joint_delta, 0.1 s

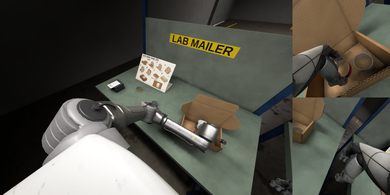R joints 16 77 -53 134 15 -62 82, 487 -350 977, 0 0 -100, 100 -9 0, 50, tips 13 18 134, 25 84 136, 7 84 135, -11 84 131. L joints 44 18 -73 94 10 -92 97, 598 -8 890, 0 1 -100, -96 -27 0, 55, tips 13 -16 134, 25 -86 135, 7 -86 135, -11 -81 131. Torso joints 865. Base. Camera 114 53 1565, 51 48 -72, 69 -73 0

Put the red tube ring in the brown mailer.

R500500500500500500500501t500500500i500500499m500500500r500500500 L492498491481490521507485t500480497i498513499m500507499r500499500
